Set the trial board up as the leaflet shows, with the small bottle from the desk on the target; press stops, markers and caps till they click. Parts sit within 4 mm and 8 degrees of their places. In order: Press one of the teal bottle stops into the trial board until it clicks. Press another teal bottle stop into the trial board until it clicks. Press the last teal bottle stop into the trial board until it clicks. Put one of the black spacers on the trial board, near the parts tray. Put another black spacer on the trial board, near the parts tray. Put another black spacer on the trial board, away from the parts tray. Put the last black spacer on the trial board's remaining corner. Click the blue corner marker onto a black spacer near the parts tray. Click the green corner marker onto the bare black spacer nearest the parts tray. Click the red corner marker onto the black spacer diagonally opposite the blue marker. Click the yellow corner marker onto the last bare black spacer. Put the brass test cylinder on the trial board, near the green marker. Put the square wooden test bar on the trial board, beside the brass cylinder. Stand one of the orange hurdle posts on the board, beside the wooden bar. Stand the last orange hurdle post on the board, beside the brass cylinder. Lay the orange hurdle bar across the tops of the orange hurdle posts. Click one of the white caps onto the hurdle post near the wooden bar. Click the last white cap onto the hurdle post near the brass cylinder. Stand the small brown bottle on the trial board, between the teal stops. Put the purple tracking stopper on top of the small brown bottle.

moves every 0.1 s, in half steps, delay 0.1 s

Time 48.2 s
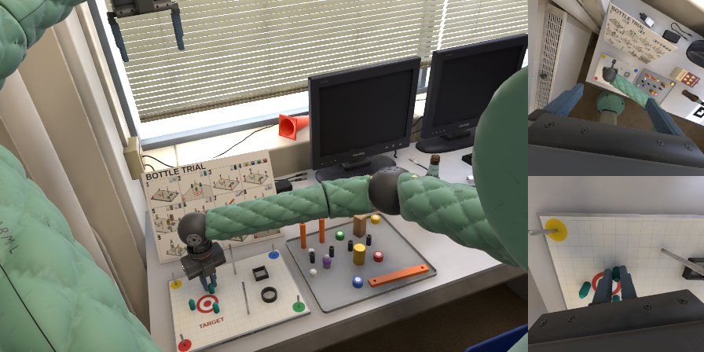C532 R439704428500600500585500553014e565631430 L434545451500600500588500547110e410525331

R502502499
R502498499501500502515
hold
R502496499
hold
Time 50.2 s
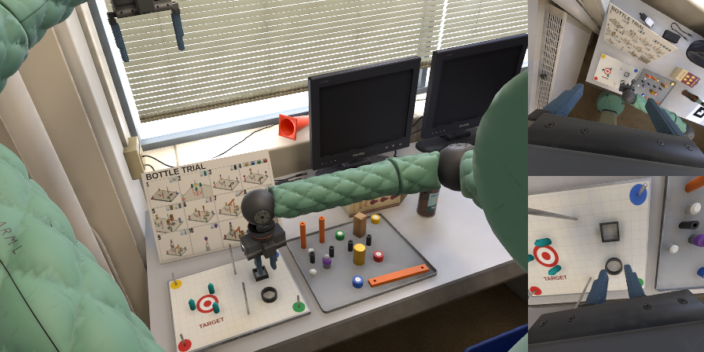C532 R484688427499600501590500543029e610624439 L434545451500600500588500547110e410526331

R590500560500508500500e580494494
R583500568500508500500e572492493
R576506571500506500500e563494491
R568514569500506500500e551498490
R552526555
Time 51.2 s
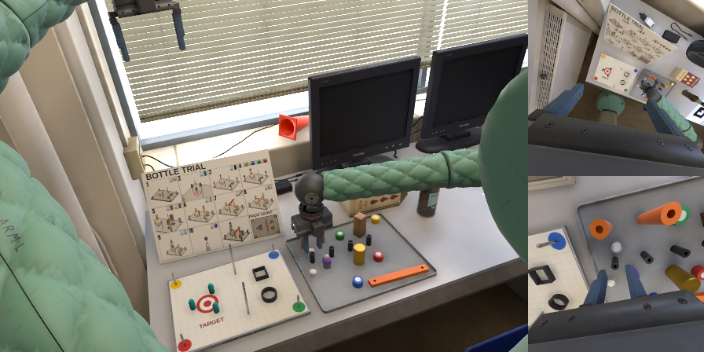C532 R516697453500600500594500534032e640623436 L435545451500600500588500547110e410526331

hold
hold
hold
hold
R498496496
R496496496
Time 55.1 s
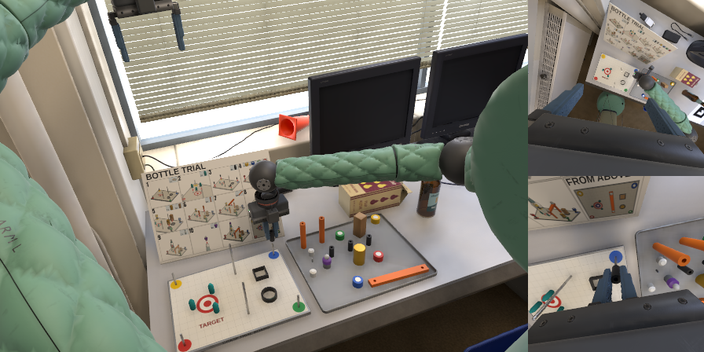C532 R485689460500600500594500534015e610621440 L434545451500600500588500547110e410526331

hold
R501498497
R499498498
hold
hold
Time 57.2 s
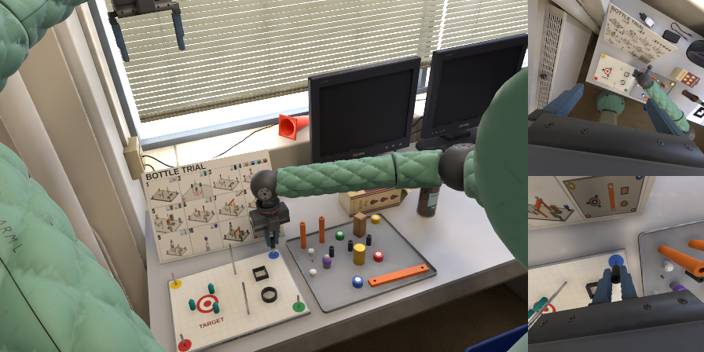C532 R485696460500600501594500534015e610625439 L434545451500600500588500547110e410526331

R501508497
R500506500
R500508500
R501508497
R501510497
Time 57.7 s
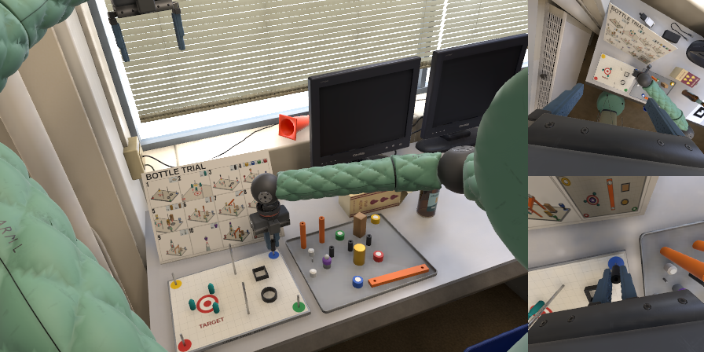C532 R485700460500600501594500534015e610627439 L434545451500600500588500547110e410526331

R499508498
R499508498
R501508497
R501508497
R501508497e484504499
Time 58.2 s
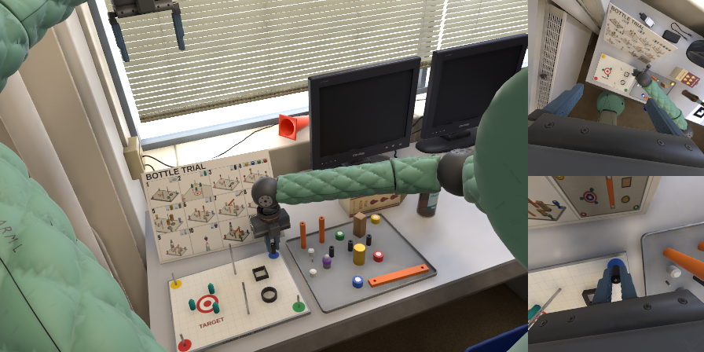C532 R485702460500600501594500534015e609628438 L434545451500600500588500547110e410526331

R499508498
R500508500
R501506497
R501502497
hold
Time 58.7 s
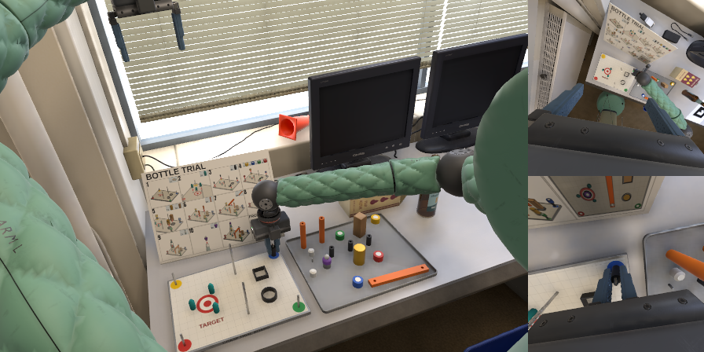C532 R485705460500600501594500534015e609628438 L434545451500600500588500547110e410526331

hold
R501498497500500500514
hold
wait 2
R501488497
R502472499
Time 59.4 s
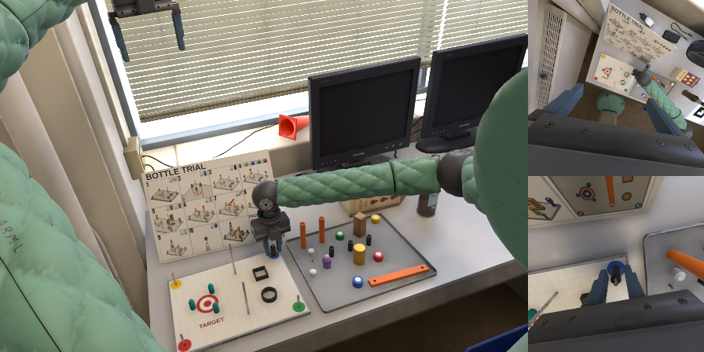C532 R485705460500600501594500534029e609628438 L434545451500600500588500547110e410526331

R502448499
R506422499
R525408496e516464510
R551410495e542462508
R577432493e566472503
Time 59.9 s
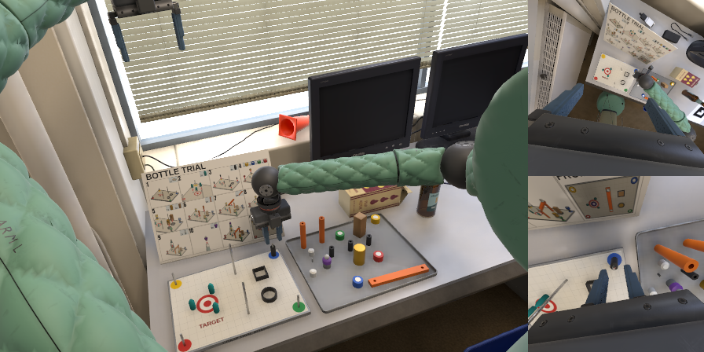C532 R489689460500600501594500534029e616620440 L434545451500600500588500547110e410526331

R597462494e580486495
R608490493497500499503e590496488
R613508493e594502482
R606524492e583510478
R604540493e581514475
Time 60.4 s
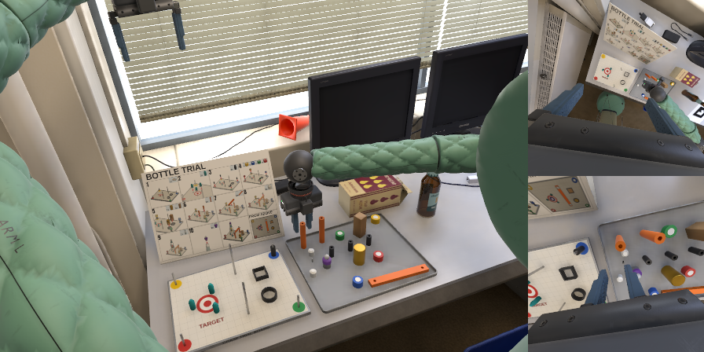C532 R512683459499600500594501534032e637617438 L435545451500600500588500547110e410526331

R581548493e561514478
R555556495
R527548496
R511532499502500499500
R502514499
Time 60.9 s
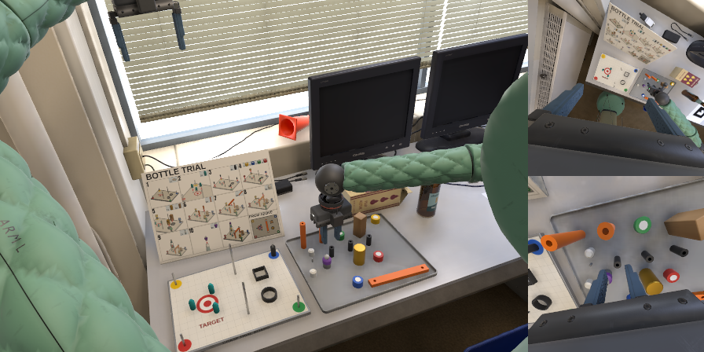C532 R530695458500600500594500534032e653620433 L435545451500600500588500547110e410526331

hold
R498498496
hold
hold
hold
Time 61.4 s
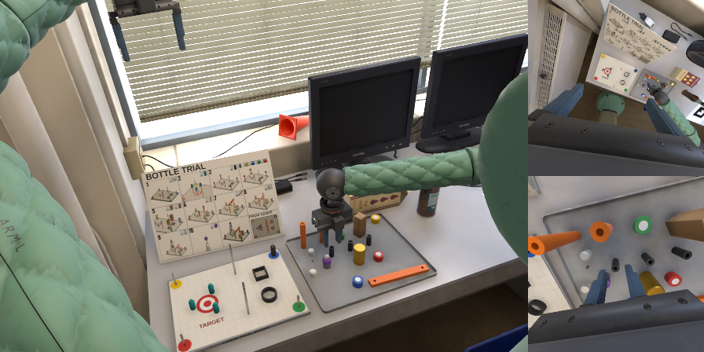C532 R531698458500600501594500534032e653621432 L435545451500600500588500547110e410526331

R499496498
R496496497
hold
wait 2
R501508497
R501522497
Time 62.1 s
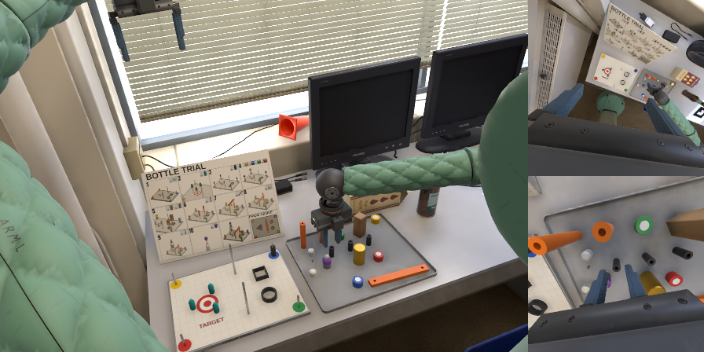C532 R530698458500600501594500534032e653621432 L435545451500600500588500547110e410526331

R501534497
R501536497
R501530497
R499518498
R499506498
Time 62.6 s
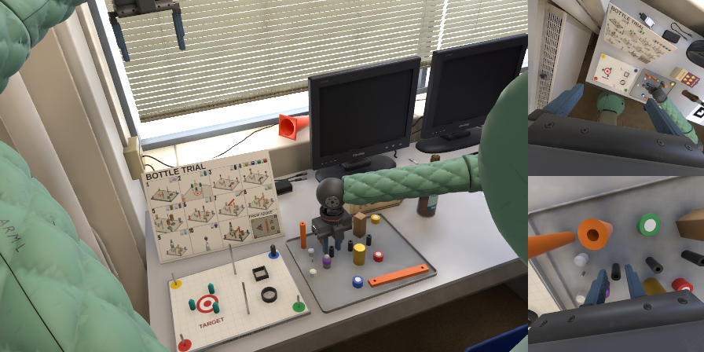C532 R531706458500600500594500534032e652624432 L435545451500600500588500547110e410526331

hold
hold
R501496497500500500475
hold
hold
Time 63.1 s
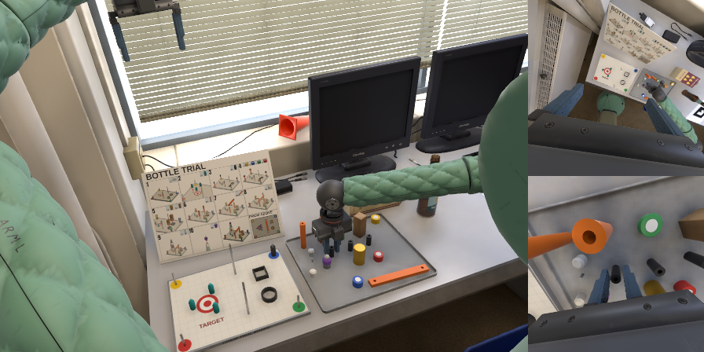C532 R531707458500600500594500534015e652625432 L435545451500600500588500547110e410526331

hold
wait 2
R498482496
R498464496
R496436493e494474510
R493420486
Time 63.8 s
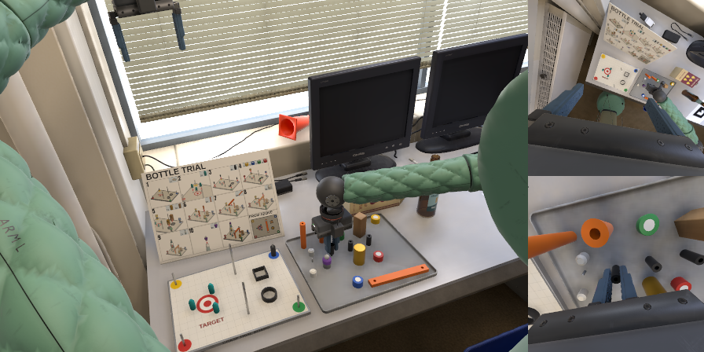C532 R531703458500600500594500534015e652624432 L435545451500600500588500547110e410526331

R477418462
R462436438
R451460420
R446476411
R445484409e442514513
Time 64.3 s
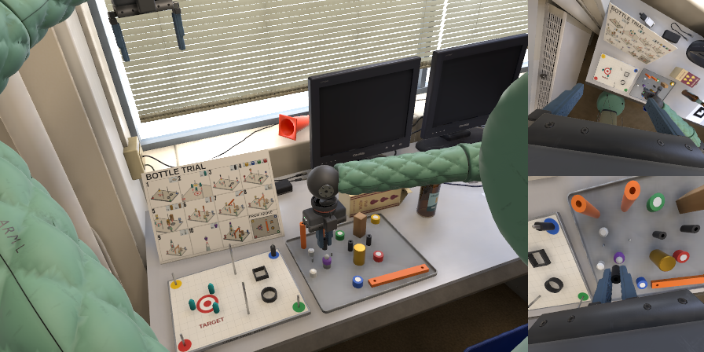C532 R521687442500600501594500534015e647620435 L434545451500600500588500547110e410526331

R444484407e437514513
R444484405e433514513
R444486405e432518512
R448490414e430520508
R452498421e431522505
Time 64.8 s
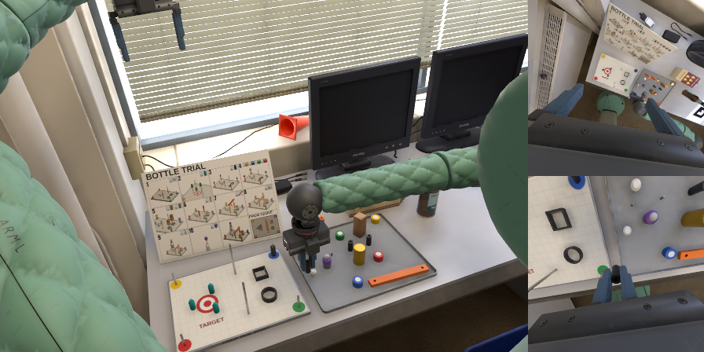C532 R507684419500600501594500534015e631623438 L435545451500600500588500547110e410526331

R463518440
R479534463
R493532486
R499520494
R501508497
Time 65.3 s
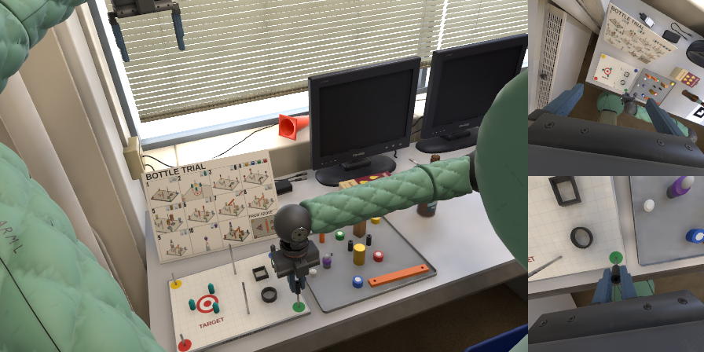C532 R501691411500600500594500534015e624628437 L434545451500600500588500547110e410526331

hold
hold
hold
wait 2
R502498499
hold
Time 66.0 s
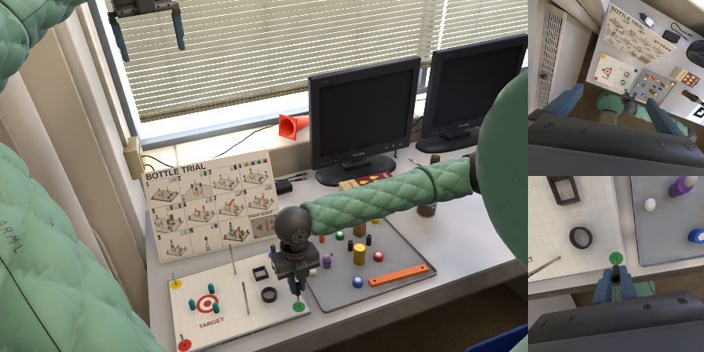C532 R501691410500600500594500534015e624628437 L434545451500600500588500547110e410526331

hold
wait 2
R498500496
R498504496
R500508496
R501508497
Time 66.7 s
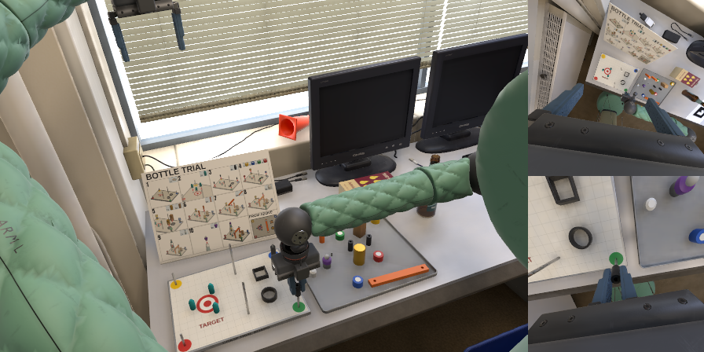C532 R501692410500600500594500534015e624629437 L434545451500600500588500547110e410526331

R501508497
R499508498
R499508498
R502510499
R502510499
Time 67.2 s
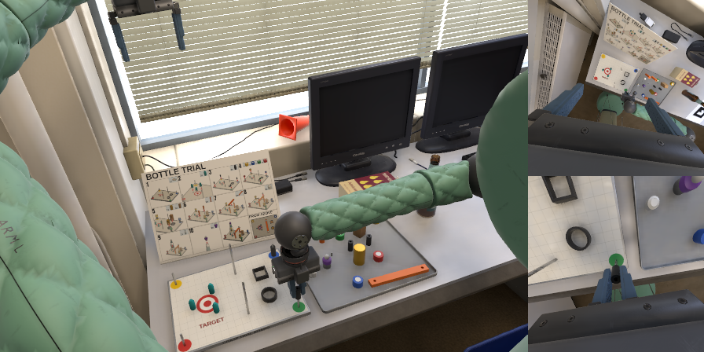C532 R501695410500600500594500534015e624630437 L434545451500600500588500547110e410526331

R501508497
R499508498
R499508498
R499508498
R501508497
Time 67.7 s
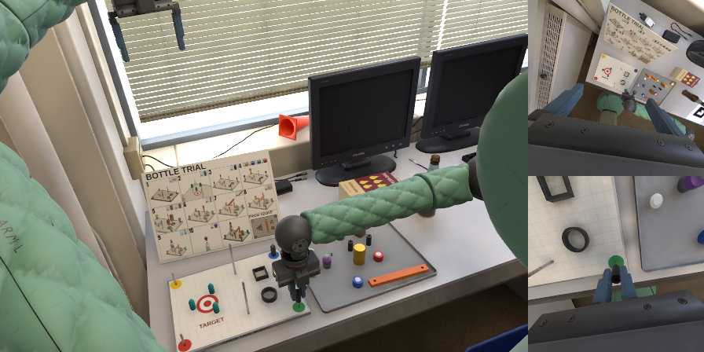C532 R501698410500600500594500534015e624632436 L434545451500600500588500547110e410526331

R501510497
R501510497
R499508498
R499508498
R501508497
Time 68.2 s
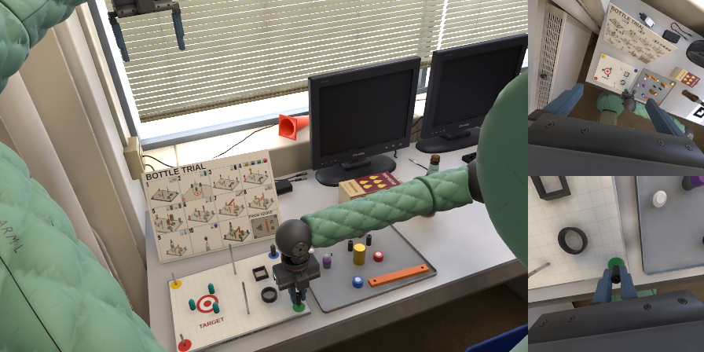C532 R501701410500600500594500534015e624633436 L434545451500600500588500547110e410526331

R501510497e494500501
R502508499e496502500
R500508500
R501510497
R499506498
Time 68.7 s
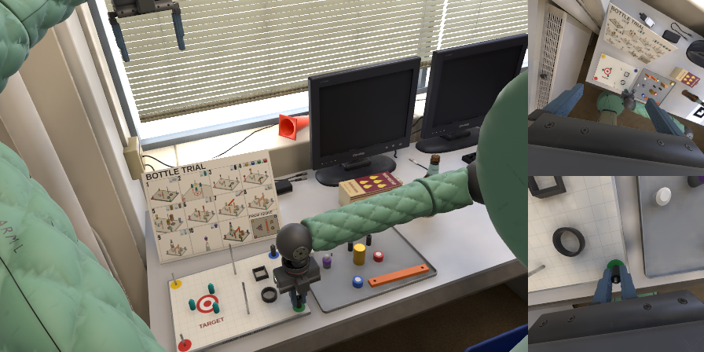C532 R502704410500600500594500534015e624634435 L434545451500600500588500547110e410526331

hold
hold
R499498498500500500514
hold
hold
hold
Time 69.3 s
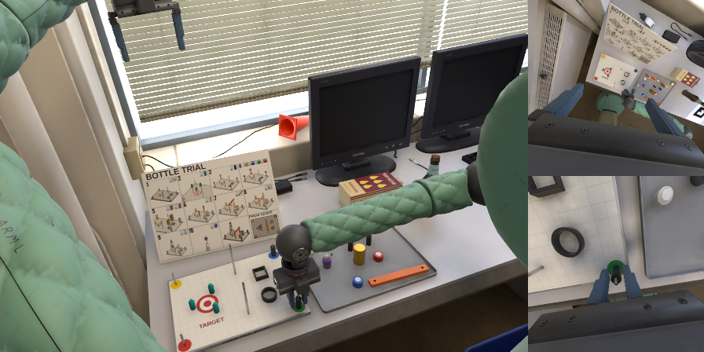C532 R501705410500600500594500534029e624634435 L434545451500600500588500547110e410526331

R501490497
R501476497
R503454501
R507430505
R521422521e521460510
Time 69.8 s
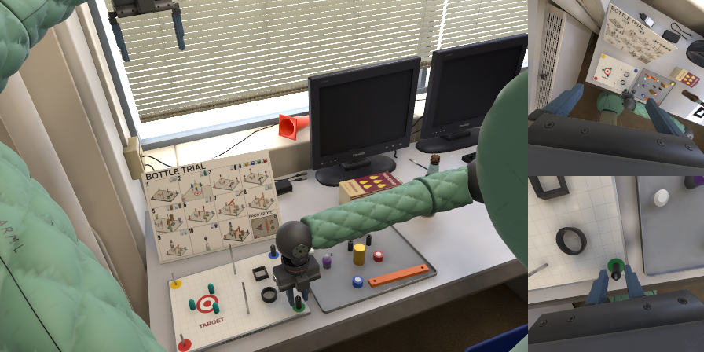C532 R502699411500600500594500534029e625631436 L434545451500600500588500547110e410526331

R539432543e542456508
R555452564e559462502
R564470575e569472495
R567486576500500500503e568482488
R569496580e567484487
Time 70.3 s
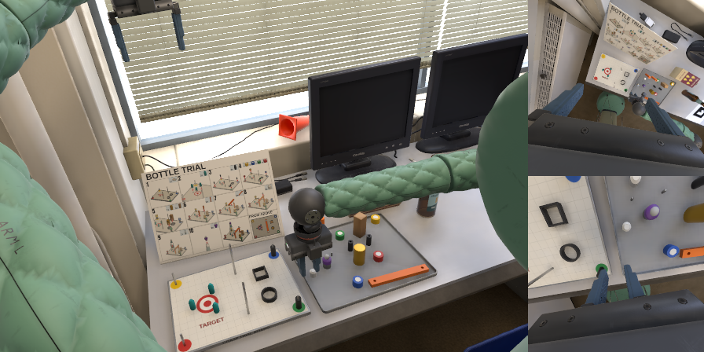C532 R512686423500600500594500534029e637622437 L435545451500600500588500547110e410526331

R566504579e558486487
R567504580
R567504576
R568506578
R564510575
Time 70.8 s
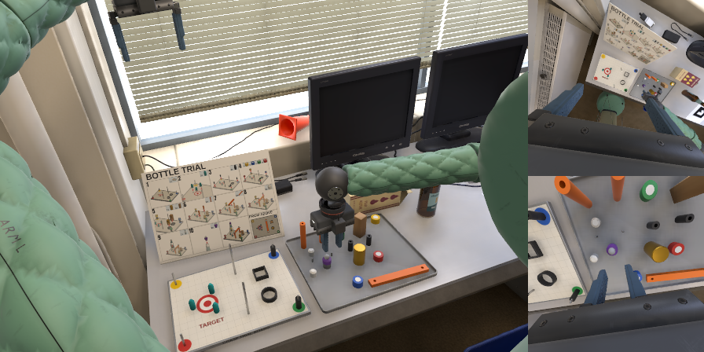C532 R530687445499600500594500534032e656617432 L435545451500600500588500547110e410526331

R565516577e534490487
R554526563
R538536544
R520538521
R505524506
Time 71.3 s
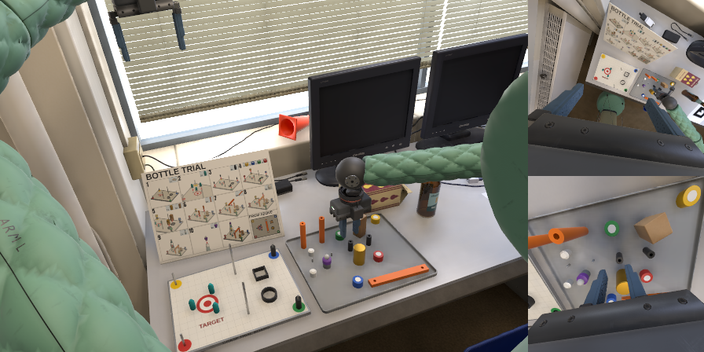C532 R545694462500600500594500534032e666616428 L435545451500600500588500547110e410526331

R500510500
hold
hold
hold
hold
hold
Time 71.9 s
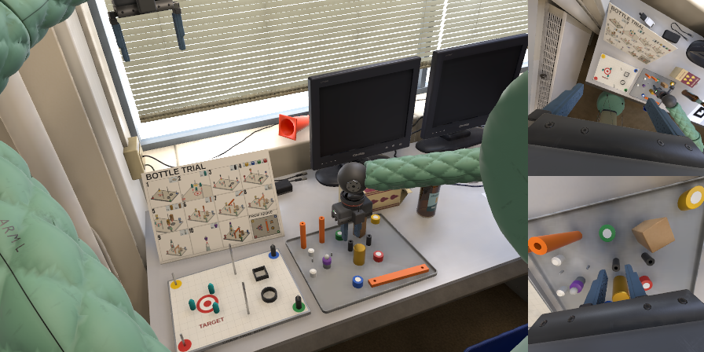C532 R546697463500600500594500534032e666617428 L435545451500600500588500547110e410526331

R498498496
hold
R498496496
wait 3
R499510498
R501522497
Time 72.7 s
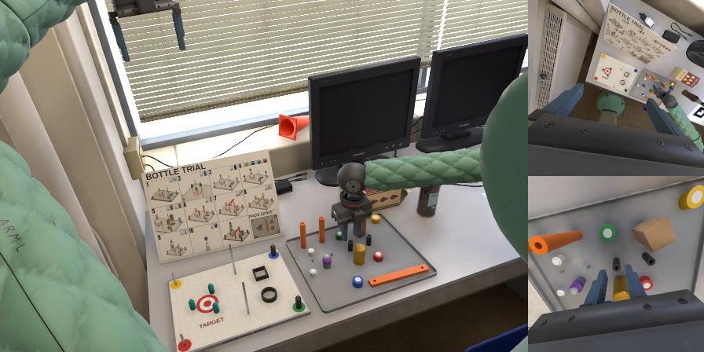C532 R546698463500600500594500534032e666617428 L435545451500600500588500547110e410526331

R501534497
R501538497
R499530498
R499516498
R499506498
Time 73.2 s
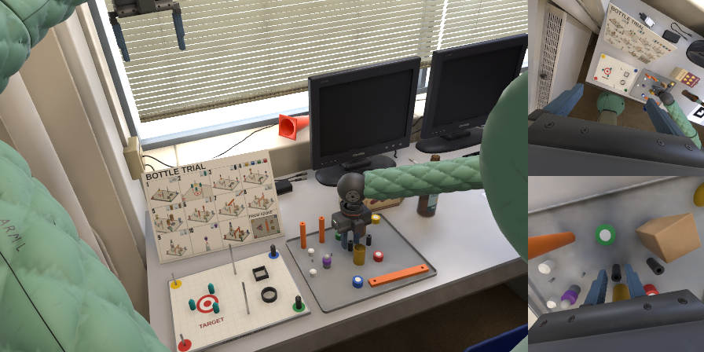C532 R546707463500600500594500534032e664622428 L435545451500600500588500547110e410526331

hold
hold
R501496497500500500475
hold
hold
hold
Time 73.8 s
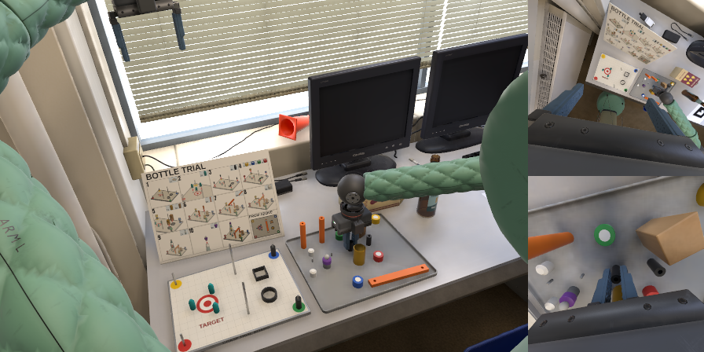C532 R546707463500600500594500534015e664622427 L435545451500600500588500547110e410526331

hold
hold
R499480498
R498462496
R492436493e487480511
R481418485e483472515
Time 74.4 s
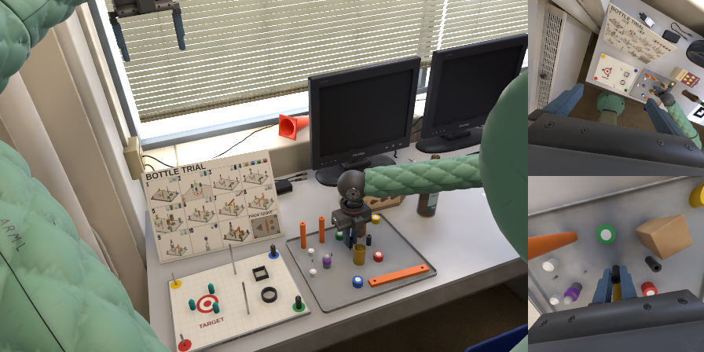C532 R545700463500600500594500534015e665619428 L435545451500600500588500547110e410526331

R455418473
R432434458
R412452450
R406466446
R403478446e407514529
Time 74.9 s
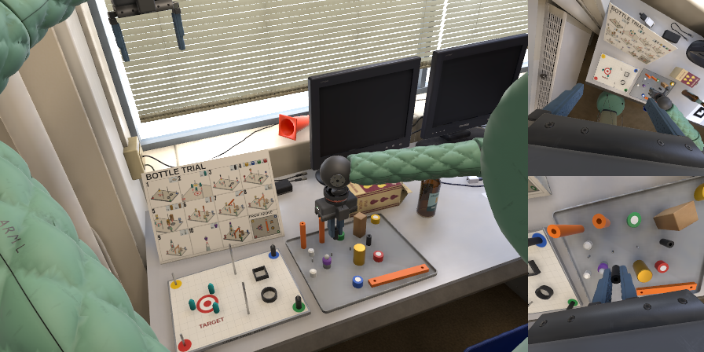C532 R530686454500600500594500534015e657616432 L434545451500600500588500547110e410526331

R402484448e402512527
R401488449e398514524
R400492452e395520519
R396492454e387518516
R395492461e387516512
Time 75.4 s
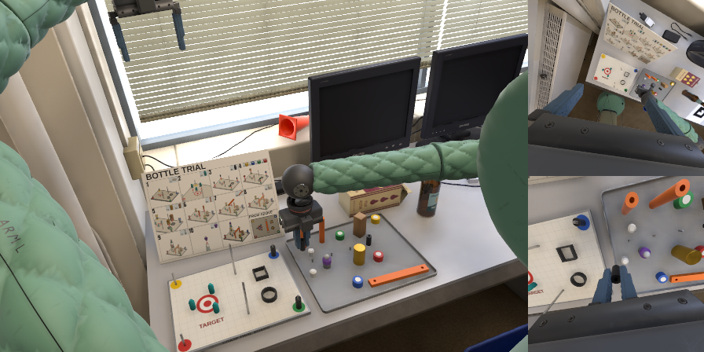C532 R502683441500600500594500534015e628619439 L435545451500600500588500547110e410526331

R393490464e386514508
R393490469e384510505
R393490473
R392492476
R390492481
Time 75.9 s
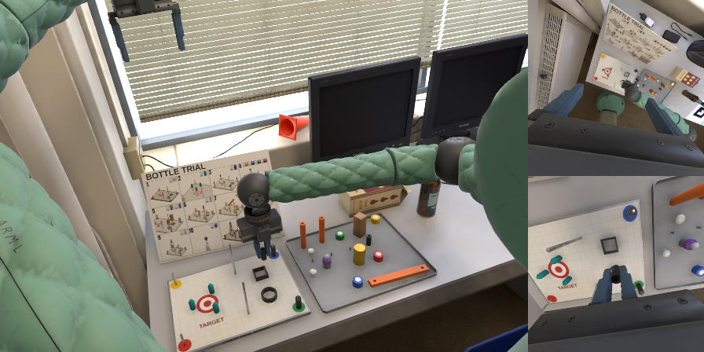C532 R477682434500600500594500534015e606621440 L434545451500600500588500547110e410526331

R394492488
R392490494e384498482
R394490497
R394490502
R390490504
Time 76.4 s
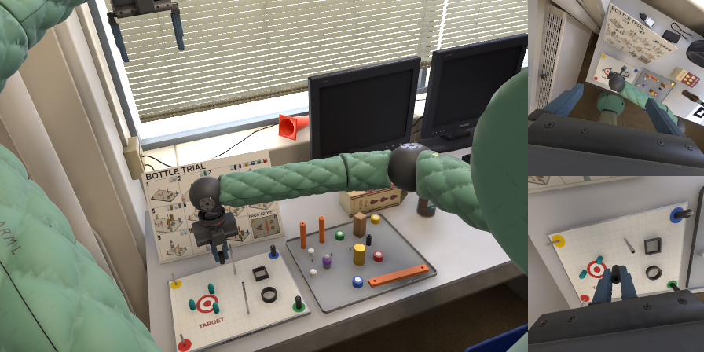C532 R448680432500600500594500534015e578620437 L434545451500600500588500547110e410526331

R394492506e384494460
R393496509e380494453
R394508513e378498445
R403522513e385506439
R429536511
